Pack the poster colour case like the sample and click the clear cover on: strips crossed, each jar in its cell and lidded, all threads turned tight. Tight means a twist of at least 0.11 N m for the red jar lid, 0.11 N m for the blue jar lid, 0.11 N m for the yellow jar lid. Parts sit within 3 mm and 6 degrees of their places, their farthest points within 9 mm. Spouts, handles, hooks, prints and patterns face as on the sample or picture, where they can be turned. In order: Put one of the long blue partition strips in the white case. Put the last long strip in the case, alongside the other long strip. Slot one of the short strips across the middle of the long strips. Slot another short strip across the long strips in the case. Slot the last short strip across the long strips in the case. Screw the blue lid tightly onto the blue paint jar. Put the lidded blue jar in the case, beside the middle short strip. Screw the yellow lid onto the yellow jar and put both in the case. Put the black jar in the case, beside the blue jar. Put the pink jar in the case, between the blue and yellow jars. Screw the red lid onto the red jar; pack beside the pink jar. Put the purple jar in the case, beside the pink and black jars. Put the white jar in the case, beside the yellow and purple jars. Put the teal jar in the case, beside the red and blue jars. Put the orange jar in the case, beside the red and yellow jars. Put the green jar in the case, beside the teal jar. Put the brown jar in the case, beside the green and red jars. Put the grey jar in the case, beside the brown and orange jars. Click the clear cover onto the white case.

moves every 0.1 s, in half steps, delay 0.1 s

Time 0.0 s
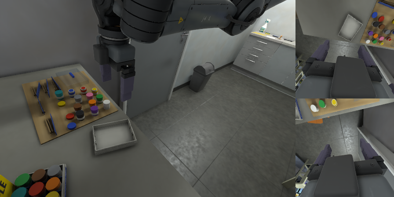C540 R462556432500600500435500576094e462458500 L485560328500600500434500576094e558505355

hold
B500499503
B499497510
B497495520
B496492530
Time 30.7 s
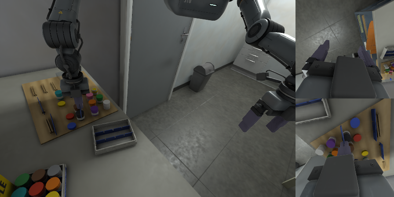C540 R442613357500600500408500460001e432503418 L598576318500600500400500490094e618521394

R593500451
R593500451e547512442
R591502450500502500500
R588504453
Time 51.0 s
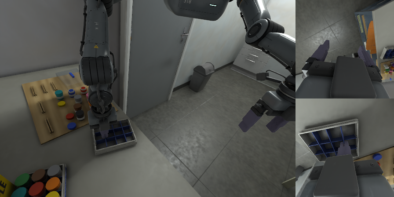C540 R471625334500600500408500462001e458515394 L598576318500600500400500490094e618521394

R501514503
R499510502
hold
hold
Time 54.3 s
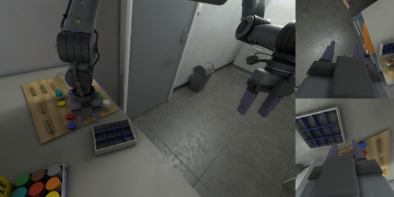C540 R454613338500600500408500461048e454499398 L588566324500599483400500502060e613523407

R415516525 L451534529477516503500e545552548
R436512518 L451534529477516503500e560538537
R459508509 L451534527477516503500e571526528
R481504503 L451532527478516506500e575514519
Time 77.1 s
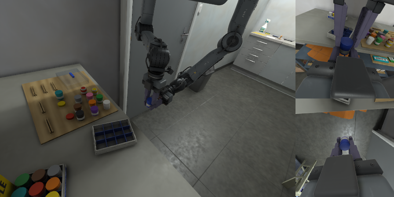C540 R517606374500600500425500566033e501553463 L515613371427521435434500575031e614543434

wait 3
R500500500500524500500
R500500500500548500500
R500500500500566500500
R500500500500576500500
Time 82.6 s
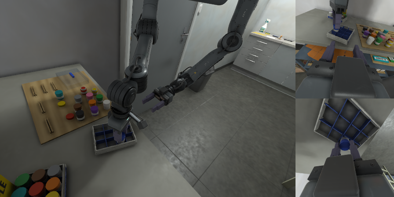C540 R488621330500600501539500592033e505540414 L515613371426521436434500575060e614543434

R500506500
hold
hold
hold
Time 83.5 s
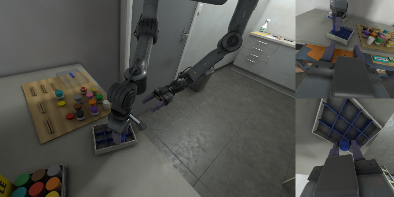C540 R488622331500600500539500592043e505540414 L515613371426521436434500575060e614543434

R475472513502482501500
R451478527500468500505
R427488543500454500500
R413496550500442500500
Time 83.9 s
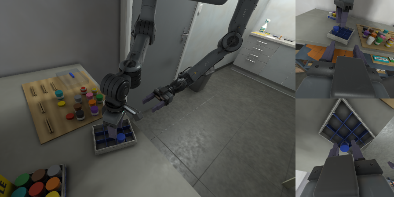C540 R481617334500600500522500598043e502543419 L515613371426521436434500575060e614543434

R411498551500438500500
R408500552500438500500
R408502552500438500500
R408502552500438500500
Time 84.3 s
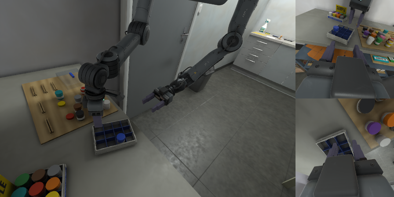C540 R461616346500600500475500597048e494546428 L515613371426521436434500575060e614543434

R411502551500438500500
R411502551500440500500
R410502553502440501500
R408500552502438501500
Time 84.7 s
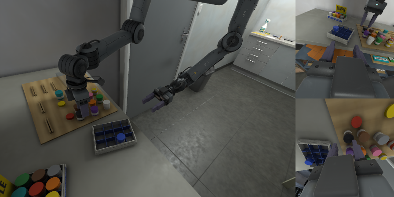C540 R441617357500600500433500575048e487547434 L515613371426521436434500575060e614543434

R409500550500438500500e444486509
R409500550500438500500
R411500551500440500500
R419502548500444500500
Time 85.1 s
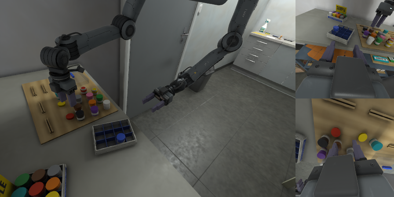C540 R420617368499600500407500536048e475544436 L515613371426521436434500575060e614543434

R437502536500456500500
R457500523500472500500
R479500513500486500500
R493500506500494500500
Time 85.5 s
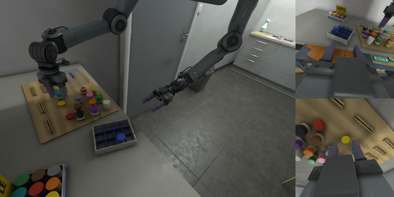C540 R408617376500600500400500507048e464540438 L515613371426521436434500575060e614543434

hold
hold
R498514499
R500530500
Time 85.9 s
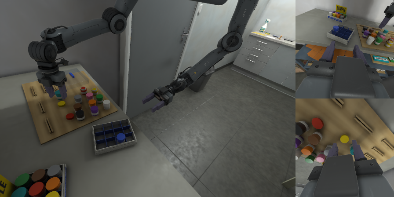C540 R408617376500600500400500506048e463539438 L515613371426521436434500575060e614543434

R500540500
R502542501
R500538500
R500530500500500500460
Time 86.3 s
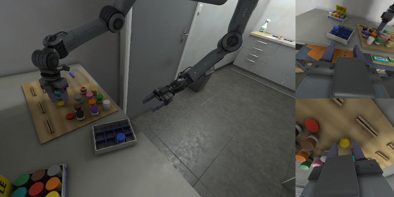C540 R408626376500600500400500506048e461538437 L515613371426521436434500575060e614543434

R500518500500500500460
R500510500500500500460
hold
R498500499500500500460
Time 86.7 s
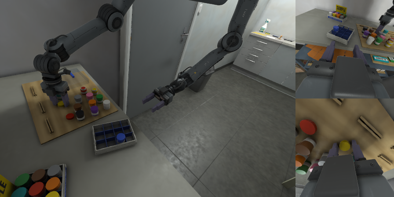C540 R408630376500600500400500506038e460536435 L515613371426521436434500575060e614543434

R500500500500500500467
R500500500
hold
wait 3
R500484500
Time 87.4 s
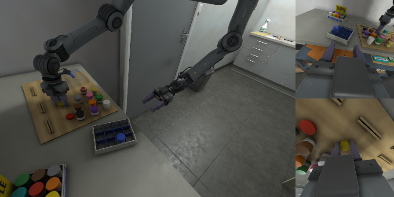C540 R407630376500600500400500506032e460536435 L515613371426521436434500575060e614543434

R500468500
R504456502500498500500
R510450507500490500500
R530456522500470500500
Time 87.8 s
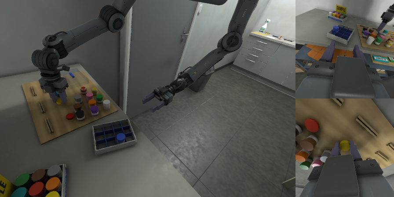C540 R408624376500600500400500505032e461538437 L515613371426521436434500575060e614543434

R550468541501448498500
R568484555501432498500
R576492561500422500500
R579498564500418500500e569532543
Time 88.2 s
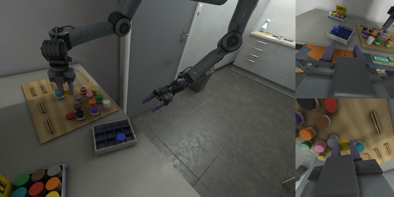C540 R417616384500600500405499470032e470544446 L515613371426521436434500575060e614543434

R577502564503420499500e587532531
R577506559503422499500e592526524
R568506553501430498500e580518526
R547508538501452498500e547508527
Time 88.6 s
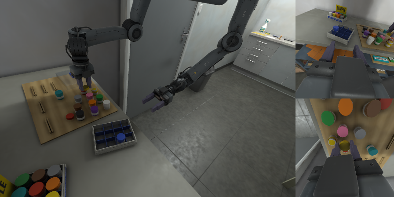C540 R434616397499600500438499421032e487551454 L515613371426521436434500575060e614543434

R524512519500474500500e517502527
R508510506500488500500e503502519
R504506502e503500508
hold
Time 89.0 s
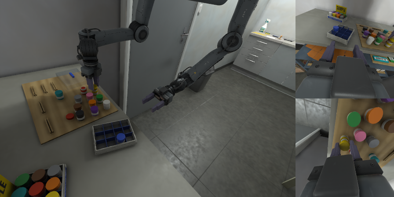C540 R441618403500600500460500408032e493552460 L515613371426521436434500575060e614544434

hold
R498500499
hold
R500502500
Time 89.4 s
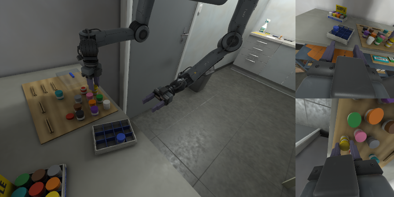C540 R441618403500600500460500408032e493552460 L515613371426521436434500575060e614543434

R500506500
R499510502e497500512
R499512502e499500513
R501514503e498498514
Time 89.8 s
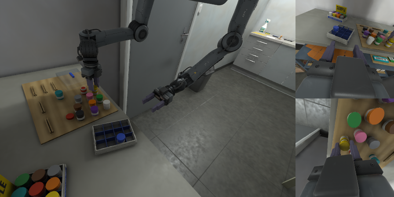C540 R441619403500600500460500408032e493552462 L515613371426521436434500575060e614543434

R501510503
R502508501
hold
hold
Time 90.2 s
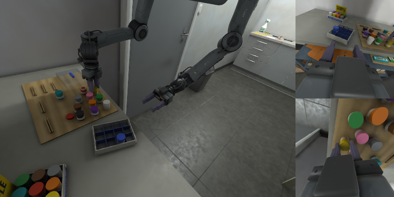C540 R441621403500600500460500408032e492552464 L515613371426521436434500575060e614543434

R502504501500524500500
R502504501500550500500
R502504501500576500500
R502504501500598500500
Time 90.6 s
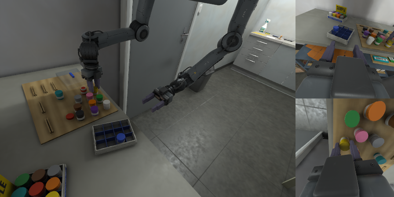C540 R441621403500600500444500417032e495552463 L515613371426521436434500575060e614543434

R502504501500608500500
R502504501500608500500
R502504501500608500500
R502504501500610500500
